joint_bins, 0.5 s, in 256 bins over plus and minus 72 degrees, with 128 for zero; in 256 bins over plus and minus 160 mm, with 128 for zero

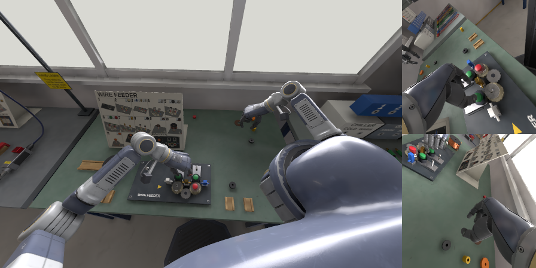R joints 93 68 -78 83 100 -82 -65, 401 -439 131, 0 0 -100, 62 78 0, 17, tips 15 25 124, 15 70 125, 6 43 74, -10 40 66, -21 39 59. L joints 18 51 -78 91 79 -79 -54, 338 -63 66, 1 2 -100, 48 88 2, 17, tips 15 -24 125, 16 -69 126, 7 -43 74, -10 -41 66, -22 -39 59. Torso joints 631. Base. Head -26 52. Camera 99 -34 636, 56 -27 -78, -44 -90 0

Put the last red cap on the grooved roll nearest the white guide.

105 126 127 120 118 146 148 54 128 127 128 128 129 128 128 128 128 128 128 128 128 128 128 157 128 128 150 130 119 139 43 128 128 128 128 128 128 128 128 128 128 128 128 128 128 128 128 128 128 128 128 128
